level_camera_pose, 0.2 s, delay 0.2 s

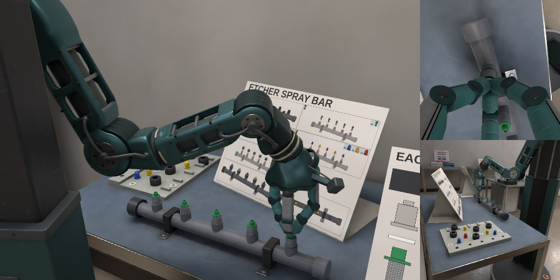R 127 453 680, -1 100 0, -99 -1 -16, 2, tips 0 -9 153, 7 4 154, -10 6 154. Base. Camera 556, -2 37 93, 100 6 0
R532613420499600500401499484002t500500500i500500500m500500500 B500500500

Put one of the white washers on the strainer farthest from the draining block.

R532613420500600499401500486008t500495499i504503498m498501498
